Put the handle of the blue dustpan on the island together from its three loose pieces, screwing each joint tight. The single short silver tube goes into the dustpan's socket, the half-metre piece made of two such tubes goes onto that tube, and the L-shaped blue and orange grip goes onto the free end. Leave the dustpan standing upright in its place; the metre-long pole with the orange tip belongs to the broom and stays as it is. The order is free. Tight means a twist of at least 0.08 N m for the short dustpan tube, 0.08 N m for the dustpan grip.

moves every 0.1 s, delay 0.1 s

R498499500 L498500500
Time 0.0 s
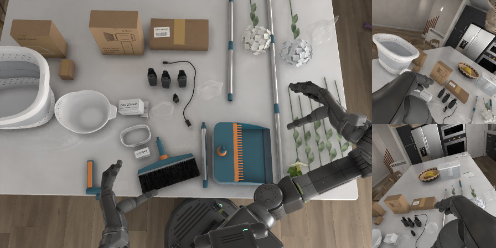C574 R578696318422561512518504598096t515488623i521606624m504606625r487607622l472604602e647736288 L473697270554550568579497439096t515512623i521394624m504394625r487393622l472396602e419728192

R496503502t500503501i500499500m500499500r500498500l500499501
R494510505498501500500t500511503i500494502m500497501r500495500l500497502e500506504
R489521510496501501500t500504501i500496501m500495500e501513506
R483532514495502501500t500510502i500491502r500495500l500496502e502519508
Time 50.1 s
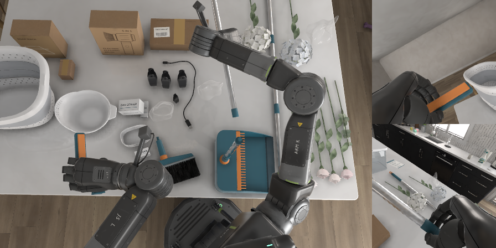C574 R535731388489593534595499531015t515530624i521561625m504560625r488558621l473558609e580681321 L441691278443580519582557504021t515472624i522437625m504437625r488436621l473437609e448668201

R474463471511485504500e513487488 L523450496498500513500e540476495
R473464470511484504500e512485487 L523450497499500513500e533482499
R474467470510485505500 L522451497499500513500e530486500
R475469471510485505500e512494492 L522451498498500513500e530488499
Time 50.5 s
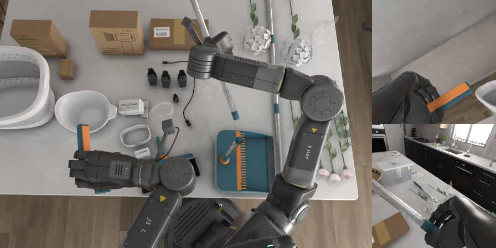C574 R523715376475586545585497552015t515530624i521561625m504560625r488558621l473558609e586675316 L450669278429568517569572502021t515472624i522437625m504437625r488436621l473438609e466657199

R477471470509485506500e514499497 L522452498498500514500e530490499
R478471469509485507500e513499496 L522451498498501514500e525493500
R479472469509485507500 L522452498498501513500
R478474468509484508500 L522452497499500513500
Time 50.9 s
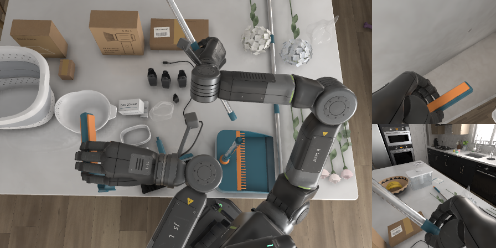C574 R513703364457576549572496569015t515530624i521561625m504560625r488558621l473558609e591673313 L460648277417554515554584499021t515472624i522437625m504437625r488436621l473438609e478652198

R478475466508484508500 L521451497499500514500
R479477467508485508500 L521451497498500514500e517498505
R480479467507485509500 L521452498498500514500e509501511
R480480467506484510500 L521453499499501513500e505504514
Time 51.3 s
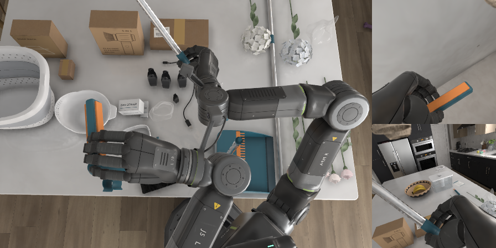C574 R503693350438564546555494583015t515530624i521561625m504560625r488558621l473558609e595671310 L469626276408536513536593497021t515472624i522437625m504437625r488436621l473438609e487651199

R481482467506484510500 L520453499499501513500e505505515
R481483465506485510500 L519453499498500514500e506505516
R481484464505485510500 L518456498498500513500e506505517
R481485463504484511500 L515460498499500511500e509505514
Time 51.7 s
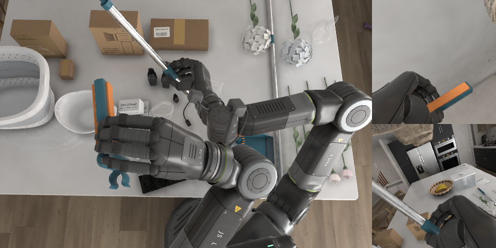C574 R494685335420549535536493593015t515530624i521561625m504560625r488558621l473558609e599671308 L478606276403518513518598494021t515472624i522437625m504437625r488436621l473438609e490652206

R483488464503485511500 L510471498500500508500e510503508
R484489464503485511500e502506505 L506483499500501506500
R483490463503485511500 L502492500
R483492462502484511500 L498497500500500501500
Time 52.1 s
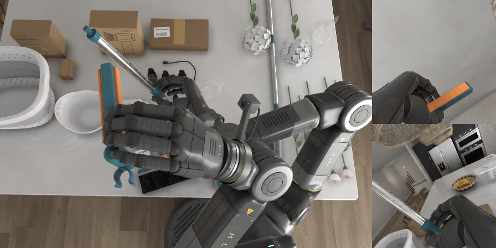C574 R487679319407534517515492598015t515530624i521561625m504560625r488558621l473558609e600672309 L483595276401508513507599493021t515472624i522437625m504437625r488436621l473438609e494654209

R483494461501484511500
R484495460501485512500 L498500499
R485496459500485512500e490504507 Lt502473490
R485497459499484511500e487505509
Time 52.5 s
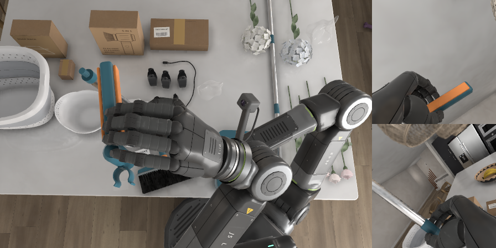C574 R480676301402517496494491599015t515530624i521561625m504560625r488558621l473558609e598672310 L483595276401508513507599493021t515472624i522437625m504437625r488436621l473438609e494654210

R486498459499484511500e484504508
R486500458498485512500e480503507
R487502459497485511500e477503507
R488502462498486510500e476503507
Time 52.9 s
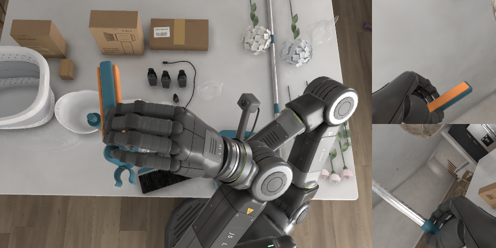C574 R474675283404500474474491596015t515530624i521561625m504560625r488558621l473558609e591673313 L483595276401508513507599493021t516472624i522436625m504437625r488436621l473438609e494654210

R491501472499490507500e480503505
R494502482499494504500
R497500491499497502500
hold
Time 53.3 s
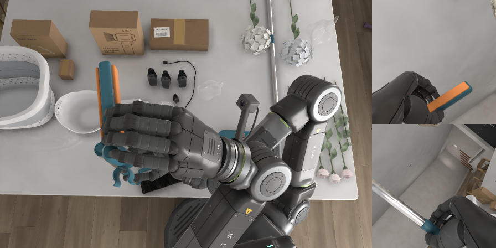C574 R471676272408491461462490592015t515530624i521561625m504560625r488558621l473558609e582674315 L483595276401508513507599493021t516472624i522436625m504437625r488436621l473438609e494654210

hold
hold
hold
hold
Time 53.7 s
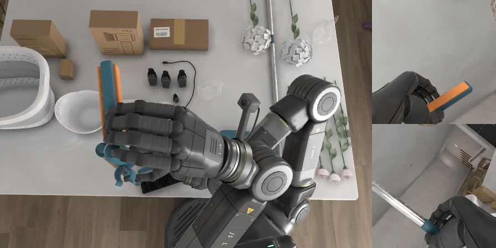C574 R471676272408490461462490592015t515530624i521561625m504560625r488558621l473558609e582674316 L483595276401508513507599493021t516472624i522436625m504437625r488436621l473438609e494654210

R498500499 L497499499
R497500499 L497500499
hold
hold
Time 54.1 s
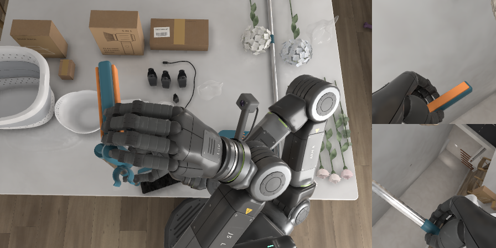C574 R471676272408491461462490592015t515530624i521561625m504560625r488558621l473558609e581674316 L483595276401508513507599493021t516472624i522436625m504437625r488436621l473438609e494654210

hold
L496495500499500501500
L493491502499500503500
L490491504499500504500
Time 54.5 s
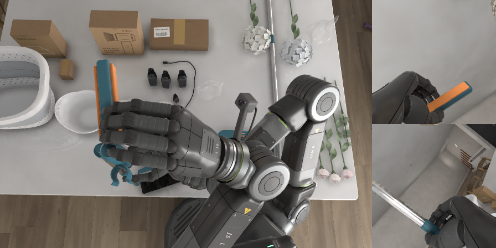C574 R471676272408491461462490592015t515530624i521561625m504560625r488558621l473558609e581674316 L482593276401507513506600492021t516472624i522436625m504437625r488436621l473438609e494654210

L488493505498500504500e491504507
L485496505498500503500t500474491i498516495m501507498e488504506
L484499506499500502500
R499499499 L487500504500500502500
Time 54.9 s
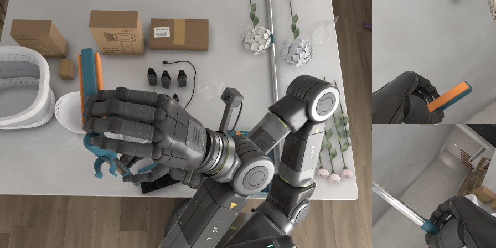C574 R471676272408491461462490592015t515530624i521561625m504560625r488558621l473558609e581675315 L477591279401502513501599490021t516472624i520436625m504437625r488436621l473438609e491655212

L491500503500500502500
L495500501
hold
hold
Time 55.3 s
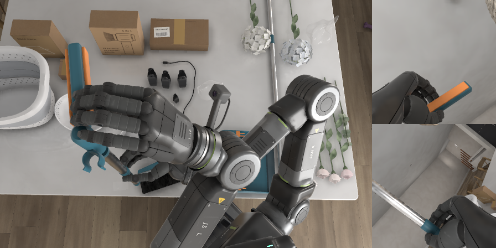C574 R471676272408491461462490592015t515530624i521561625m504560625r488558621l473558609e581675316 L474591281401500512499599490020t516472624i520436625m505437626r488436621l473438609e488656212

hold
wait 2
L500499498
hold
hold
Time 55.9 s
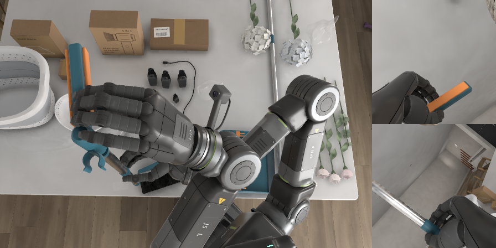C574 R471676272408491461462490592015t515530624i521561625m504560625r488558621l473558609e581675316 L474591281401500512499599490020t516472624i520436626m505437626r488436621l473438609e488656212

hold
hold
L498500498499500501500
L498501498498500501500
L498501499498500501500
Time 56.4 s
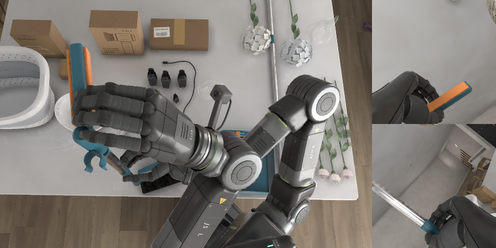C574 R471676272408491461462490592015t515530624i521561625m504560625r488558621l473558609e581675316 L474591281401500512498599489020t516472624i520436626m505437626r488436621l473438609e488655212

L498501499
L499501499
L499503499
L499504498t499474491l500501500
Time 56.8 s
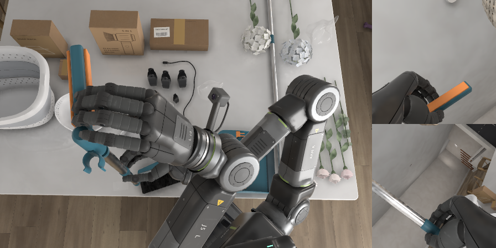C574 R471676272408491461462490592015t515530624i521561625m504560625r488558621l473558609e581675316 L474592281401499513497599487020t516472624i520436626m505437626r488436621l473438609e486655211

L498503498
L498503498
L498503498
L499503499
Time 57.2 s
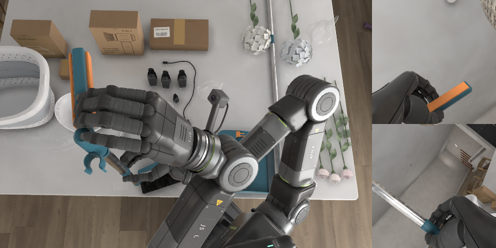C574 R471676272408491461462490592015t515530624i521561625m504560625r488558621l473558609e581675316 L474594281401499513497599487021t515472624i520436625m505437626r488436621l472438609e485655211

L499503499
L499503499
hold
hold
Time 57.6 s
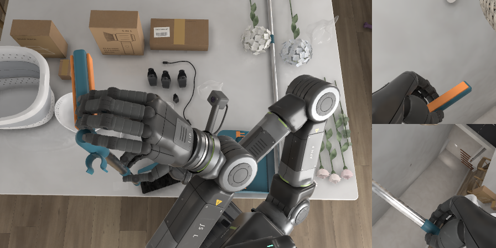C574 R471676272408491461462490592015t515530624i521561625m504560625r488558621l473558609e581675316 L474595281401499513497599487020t516472624i520436626m505437626r488436621l472438609e484655210

R499499498 L499499498
hold
hold
R499499499
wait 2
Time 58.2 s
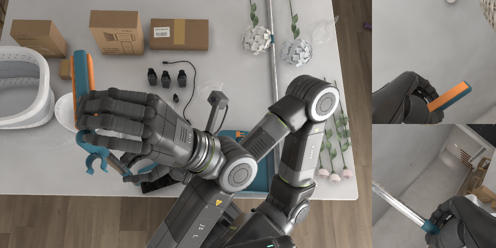C574 R471676272408491461462490592015t515530624i521561625m504560625r488558621l473558609e581675316 L474595281401499513497599487021t516472624i520436626m505437626r488436621l472438609e484655210

L500500497499505500500t498475491i501516494m500507497l501502500
R500500498t502518494i500489496r500497499 L502500496499511500500t498477493i501515495
R500500497500500499500 L502500493500515499500t497479493i500514495m500506497r500502499
R500500496 L503501493500518499500t497480494m500505498
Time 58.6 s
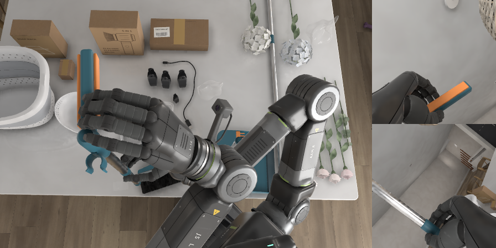C574 R471677272408491461462490592015t515530624i521560625m504560625r487558621l473558609e581675316 L475595281403499523496599487021t516472624i521436626m504438625r488436621l473439609e481655208

R501499497 L504500493499520499500i500513496
R501500498 L504500493499520499500t497481494r500501500
R501500498 L503501493500519499500i500512496e475504482
R501500498500500499500 L502501492500520499500e475505482
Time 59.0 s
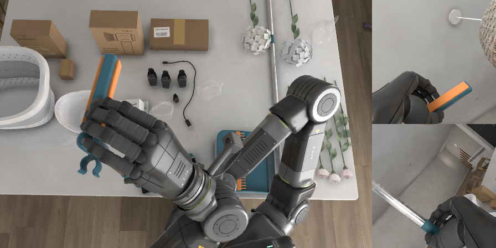C574 R472677271408491461462490592015t515530624i521560625m504560625r487558621l473558609e582674315 L477596279413500549494599488021t515473624i522436626m504438625r488436621l473439609e471655201

R501500497 L502500492499520499500
L502500491499520499500
R500500498 L502501491500520499500
R501500498500500499500 L501501492500520499500
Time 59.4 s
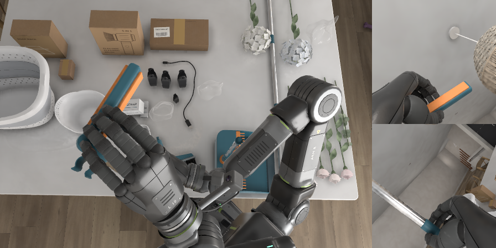C574 R472678270408492461462491592015t515530624i521560625m504560625r487558621l473558609e582674315 L480596276431502573492599490021t515473624i521436625m504438625r488436621l473439609e460659194

R501500498 L501501493499519500500
R501500498 L501500492500519500500e477513488
R501500498 L500500491500520499500
R502500497 L500500491500520499500
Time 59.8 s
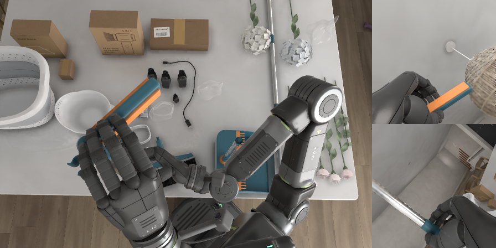C574 R473678270408493461462491592015t515530624i521560625m504560625r487558621l473558609e582673314 L481597274455502589490599492021t515473624i521436625m504438625r488436621l473439609e449664190

R502500498500500499500 L499501492500520499500t497482494m501504498
R501500498 L499501492500520500500
R501500499 L499500492500520500500
R502500498 L500500492500520500500
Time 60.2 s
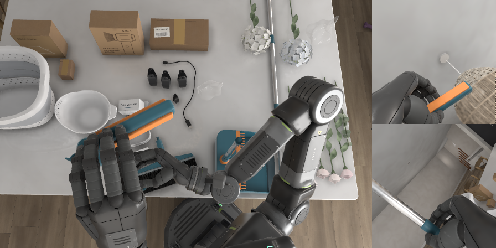C574 R473679269408494461462491592015t515530624i521560625m504560625r487558621l473558609e583673314 L482597270486503599489599496021t515473624i521436625m505438625r488436621l473439609e438673187

L499501492500520500500e487514493
R502500498 L499501492500519500500
R502500498 L499501492500519500500
R502499498 L499501493500520500500
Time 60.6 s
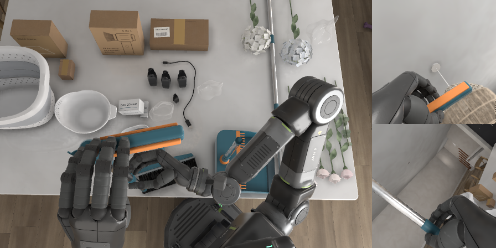C574 R474679268408494461462491592015t515530624i521560625m504560625r487558621l473558609e583673314 L483598267511503599488599499021t515473624i521436625m505437625r488436621l473439609e434678185

R502500498 L498501494500520500500
L497500494500519500500
R502500499 L498500494500519500500
R502500499 L498501495500520500500
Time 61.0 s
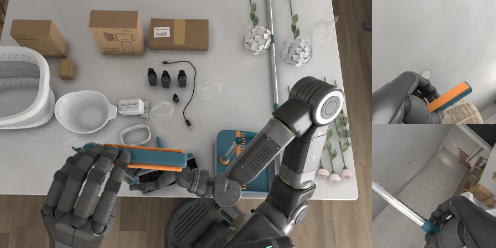C574 R474679267408494461462491592015t515530624i521560625m504560625r487558621l473558609e583672313 L483598264539503592488599502021t515473624i521437625m505437625r488436621l473439609e431683186

R502500499 L497501495500520500500
R502500499 L497501496500520500500t498481495m500504499
R503500498 L497501495500520501500
R503500498 L497501495500520501500
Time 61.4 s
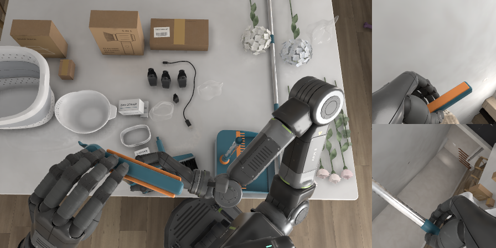C574 R475680267408494461462491592015t515530624i521560625m504560625r487558621l473558609e583672313 L482599261564502577490599505021t515473624i521437625m505437625r488436621l473439609e429692203

R502500498 L497500495500520500500
R502500498 L497500496500520500500
L496500497500520500500
L495500498501520500500
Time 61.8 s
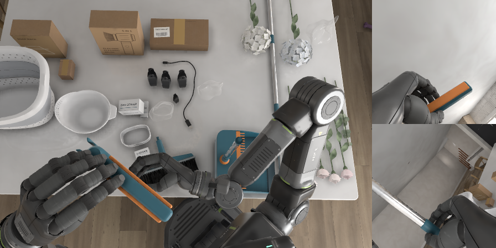C574 R475680266408494461462491592015t515530624i521560625m504560625r487558621l473558609e583672313 L481599259584503555491599508021t515473625i521437625m505437625r488436621l473439609e434696217

Rm501495498r501496498 L495499499501520500500
L495499499500519500500
L495499499500519500500
L495499499500520500500
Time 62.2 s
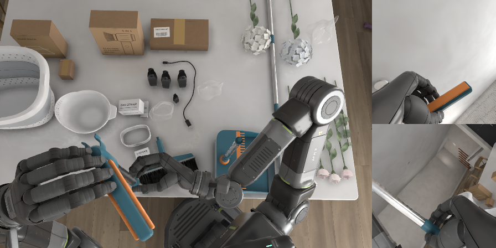C574 R475680267408494461462491592015t515530624i521560625m505560624r488557621l473558609e583672313 L478599257597502525495599510021t515473625i521436625m505437625r488436621l473439609e443694227

Rm500496498r500498499 L495499499500520500500
L496499500500519500500
L496499501500517500500e518478499
L497499500500513500500e515478495
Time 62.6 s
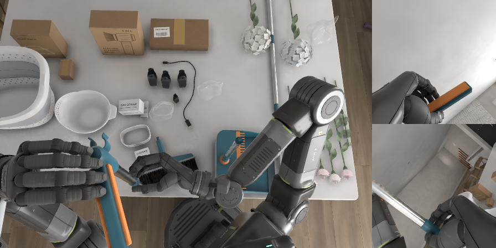C574 R475680267408494461462491592015t515530624i521560625m505560624r488558621l473558609e583672313 L476599257600502500498599511021t515473625i521436625m505437625r488436621l473439609e450688230

hold
L500499498500502500500
hold
hold
